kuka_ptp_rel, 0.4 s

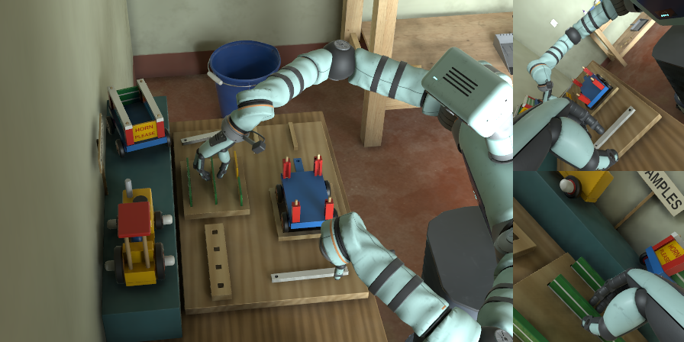R joints 108 57 -71 82 -135 83 -153, 715 -159 63, 0 0 -100, 100 4 0, 14, tips 13 26 104, 18 53 105, 3 53 105. L joints 98 88 -48 105 159 -96 -10, 499 218 157, 0 0 -100, -7 100 0, 15, tips 13 -20 104, 13 -59 105, 5 -37 62. Torso joints 88. Base. Camera 714 1273 1339, -5 -75 -66, -100 7 0

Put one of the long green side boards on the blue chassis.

R: PTP_REL {A1 -0.02, A2 -0.09, A3 -0.03, A4 -0.09, A5 -0.02, A6 -0.05, A7 0.03}
R: GRIP(7.6)
R: SET_thumb({thumb_x -0.1, thumb_y 3.3, thumb_z -0.1})
R: SET_index({index_x 0.0, index_y -4.1, index_z 0.0})
R: SET_middle({middle_x 0.0, middle_y -4.2, middle_z -0.1})
L: GRIP(15.2)
